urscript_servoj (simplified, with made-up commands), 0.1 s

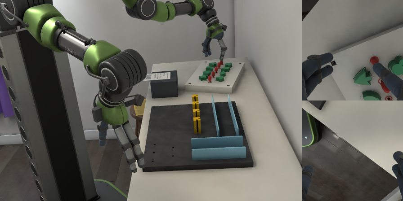R joints -8 58 17 6 -115 9, 665 -124 174, 0 0 -100, 100 0 0, 126, tips 0 -75 146, 12 74 147, -12 74 147. L joints 87 25 61 36 -84 90, 170 750 69, -7 1 -100, 100 0 -7, 65, tips 0 43 146, 12 -40 147, -12 -40 147. Torso joints 744. Base. Camera 1334 -499 656, -73 53 -42, 63 77 -11
right: servoj([-0.1462, 1.0183, 0.2975, 0.1035, -2.0081, 0.1565])
right: rq_move(0)
right: set_thumb([0.000, -0.075, 0.146])
right: set_index([0.012, 0.074, 0.147])
right: set_middle([-0.012, 0.074, 0.147])
left: servoj([1.5104, 0.4293, 1.0646, 0.6362, -1.4655, 1.5735])
left: rq_move(123)
left: set_thumb([0.000, 0.043, 0.146])
left: set_index([0.012, -0.040, 0.147])
left: set_middle([-0.012, -0.040, 0.147])
set_torso([0.744])
set_base([0.000, 0.000, 0.0000])

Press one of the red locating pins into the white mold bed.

right: servoj([-0.1438, 1.0086, 0.3185, 0.1035, -2.0190, 0.1547])
left: servoj([1.4688, 0.3521, 1.2404, 0.6015, -1.5263, 1.6674])
left: rq_move(128)
left: set_thumb([0.000, 0.040, 0.147])
set_base([0.000, 0.000, 0.0004])
